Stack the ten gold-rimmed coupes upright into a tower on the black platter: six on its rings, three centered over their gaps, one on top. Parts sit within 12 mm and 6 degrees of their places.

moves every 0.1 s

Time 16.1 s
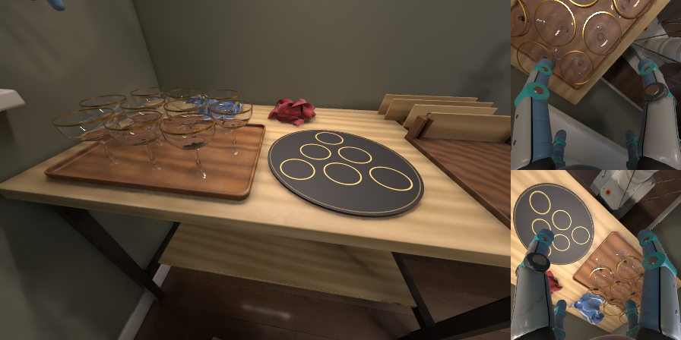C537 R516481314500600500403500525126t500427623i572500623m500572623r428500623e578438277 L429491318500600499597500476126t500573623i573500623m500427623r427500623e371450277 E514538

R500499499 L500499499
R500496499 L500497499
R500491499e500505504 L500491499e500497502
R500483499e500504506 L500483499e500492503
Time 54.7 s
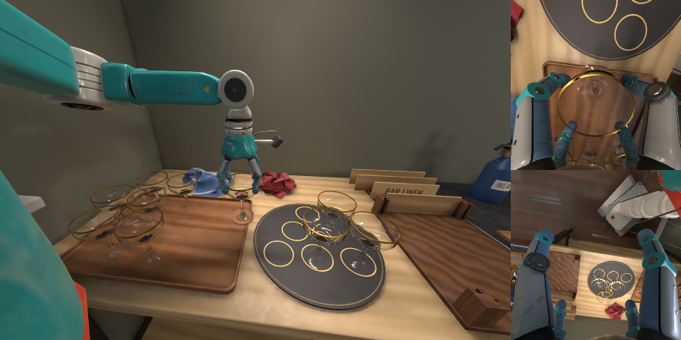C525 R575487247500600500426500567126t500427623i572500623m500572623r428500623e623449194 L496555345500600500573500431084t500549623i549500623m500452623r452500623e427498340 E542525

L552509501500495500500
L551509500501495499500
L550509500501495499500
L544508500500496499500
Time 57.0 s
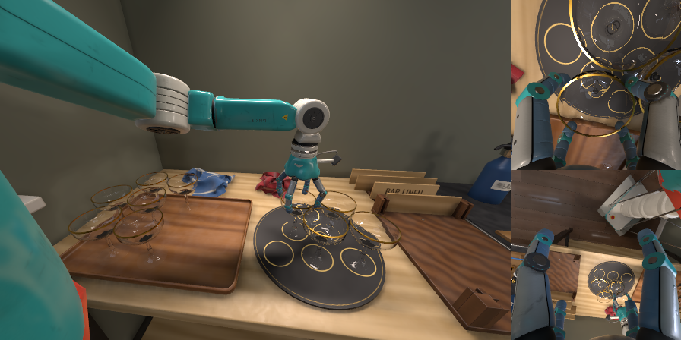C524 R575487247500600500426500567126t500427623i572500623m500572623r428500623e623449194 L533568345500600500580500440086t500550623i550500624m500451624r451500624e461508337 E542525

Lt500503500i502500500m500498500r497500500
Lt500504500i503500500m500497500r496500500
Lt500505500i506500500m500494500r494500500
hold
Li503500499
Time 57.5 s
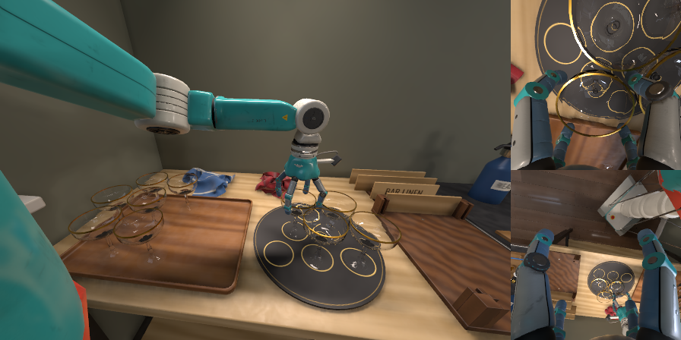C524 R575487247500600500426500567126t500427623i572500623m500572623r428500623e623449194 L533568345500600500580500440095t500555624i555500624m500446624r446500624e461508337 E542525

hold
hold
L499496500
L499491500
L499484499
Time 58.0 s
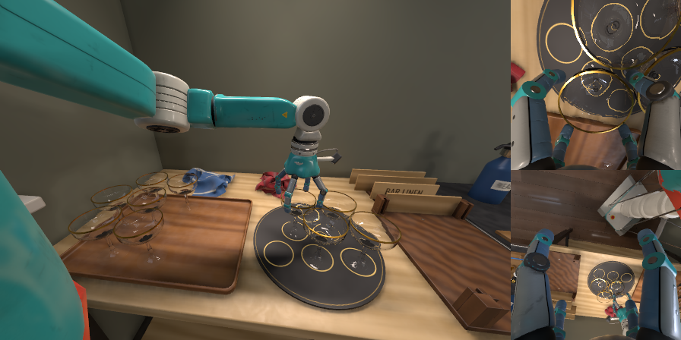C525 R575487247500600500426500567126t500427623i572500623m500572623r428500623e623449194 L533566345500600500580500440099t500556624i557500623m500444624r444500624e461507337 E542525

L499477499
L490473497
L475472493
L461478491500501501500
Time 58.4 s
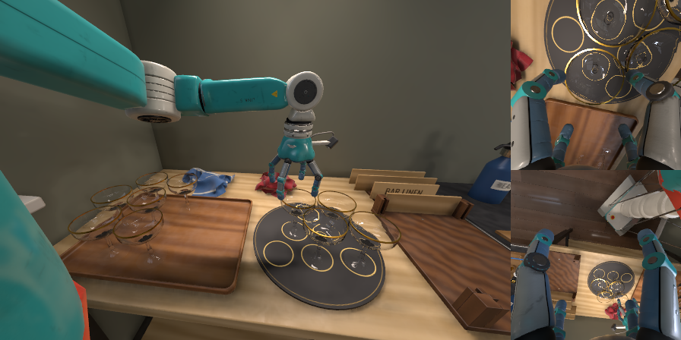C525 R575487247500600500426500567126t500427623i572500623m500572623r428500623e623449194 L526555343500600500580500440099t500556624i557500623m500444624r444500624e455503340 E542525

L453487489
L449494488499501500500
L448498487499501500500e449496497
L448499487e450494494
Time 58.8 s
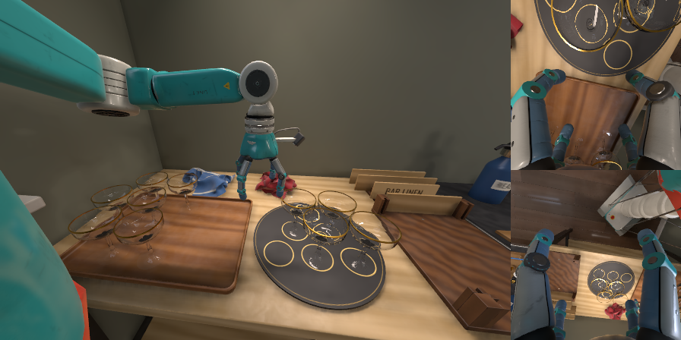C525 R575486247500600500426500567126t500427623i572500623m500572623r428500623e623449194 L504553338500600500579500439099t500556624i557500623m500444624r444500624e435500341 E542525

L448499488500501501500
L449498488
L449499487
L448499487500501500500
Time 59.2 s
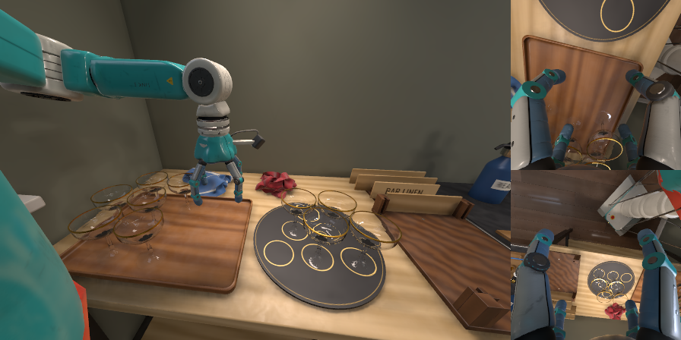C524 R575486247500600500426500567126t500427623i572500623m500572623r428500623e623449194 L482552333500600500579500438099t500556624i557500623m500444624r444500624e413492336 E542525

L448499488
L448500488
L449501488499501501500
L450504488
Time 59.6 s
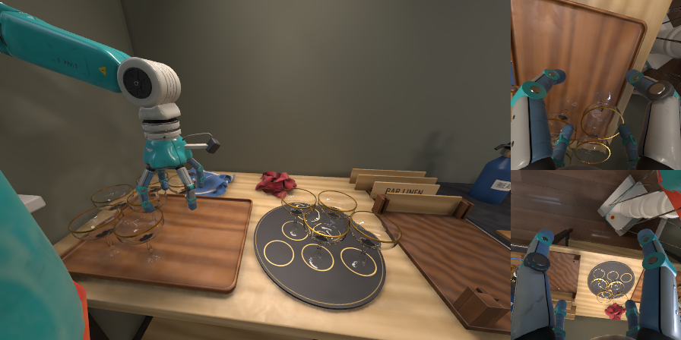C524 R575486247500600500426500567126t500427623i572500623m500572623r428500623e623449194 L460553328500600500578500437099t500556624i557500623m500444624r444500624e395473326 E542525

L450508489500501500500
L455511490
L464514492
L477512495
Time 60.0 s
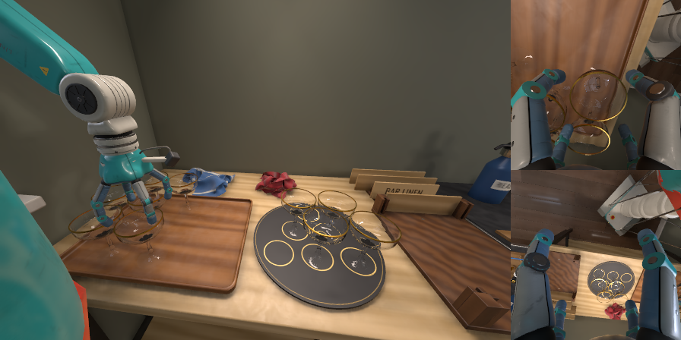C524 R575486247500600500426500567126t500427623i572500623m500572623r428500623e623449194 L442558324500600500577500436099t500556624i557500623m500444624r444500624e392453318 E542525

L490506498
hold
hold
hold
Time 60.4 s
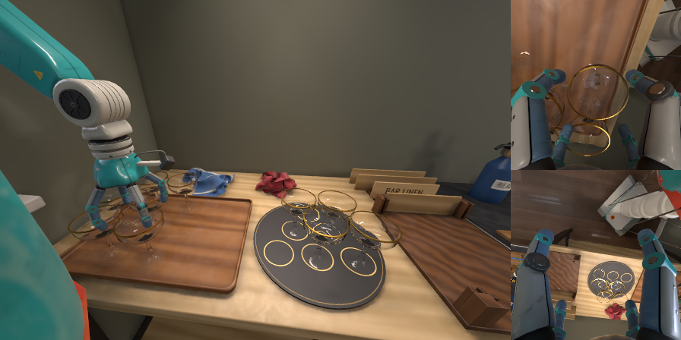C524 R575486247500600500426500567126t500427623i572500623m500572623r428500623e623449194 L441559323500600500577500436099t500556624i557500623m500444624r444500624e392452318 E542525

L499508499
L499516498
L499518498
L499514499
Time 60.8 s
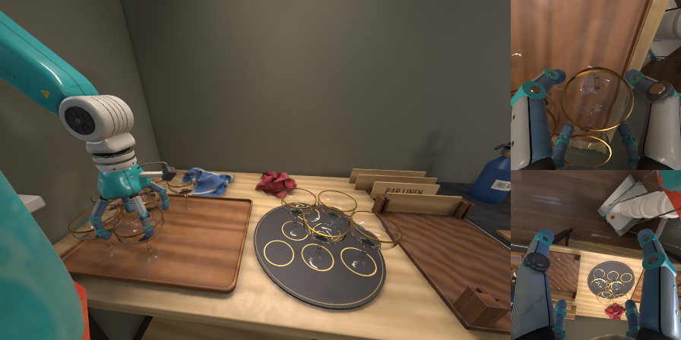C524 R575486247500600500426500567126t500427623i572500623m500572623r428500623e623449194 L441565323500600500577500436099t500556624i557500623m500444624r444500624e390459319 E542525

L500508499
L500502499
hold
hold
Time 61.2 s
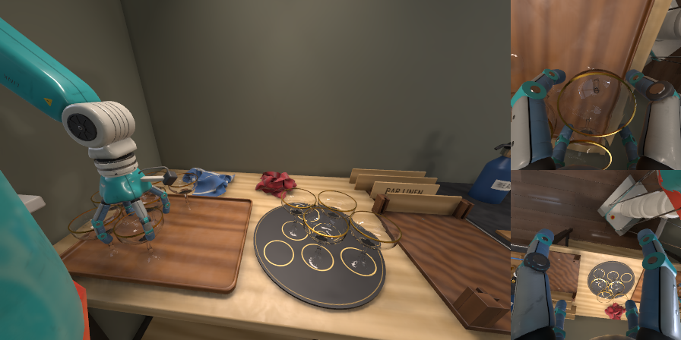C524 R575486247500600500426500567126t500427623i572500623m500572623r428500623e623449194 L441567323500600500577500437099t500556624i557500623m500444624r444500624e390462319 E542525

Lt500495499i495500500m500503499r503500499
Lt500488499i488500500m500511499r510500499
Lt500492500i494500500m500505500r505500500
Lt500498500i495500500m500504500r504500500
